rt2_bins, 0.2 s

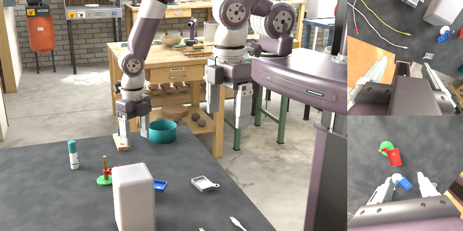R 488 -277 155, 0 1 -100, -96 -29 0, 64. L 411 51 320, 0 0 -100, 0 -100 0, 94. Base. Camera 911 681 633, -47 -81 -37, -86 50 -1

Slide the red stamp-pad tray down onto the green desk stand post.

1 128 128 128 128 128 128 82 128 128 128 128 128 128 0 128 128 128
